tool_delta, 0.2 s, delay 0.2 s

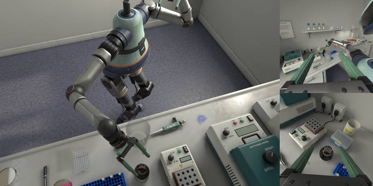R 6 817 193, 58 70 -42, -57 -2 -82, 80. L 148 545 925, -26 7 -96, -97 -4 26, 80. Camera 1891, 0 83 56, 100 0 0

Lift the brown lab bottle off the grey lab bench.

R493508503497499501500 L500500500
